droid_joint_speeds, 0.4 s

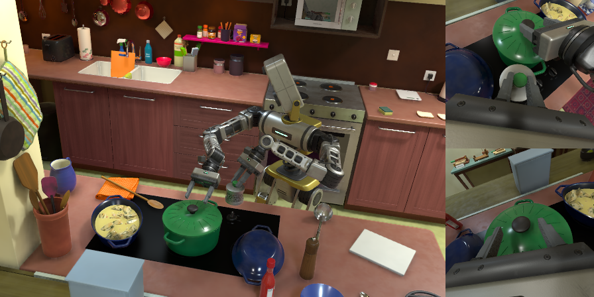R joints 82 7 -71 61 -142 49 40, 709 36 186, 82 32 -47, 36 -93 0, 70. L joints 91 36 -72 106 -118 83 53, 546 98 218, 65 -16 -74, -24 -97 0, 25. Torso joints 431. Base. Camera 1667 1021 1131, -66 -59 -46, -69 72 6

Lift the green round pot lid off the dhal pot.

[-0.02, -0.35, -0.02, -0.76, 0.12, -0.40, -0.30, 0.36, 0.00, 0.00, 0.00, 0.00, 0.00, 0.00, 0.00, 0.91, 0.000, 0.000, 0.000, 0.000]
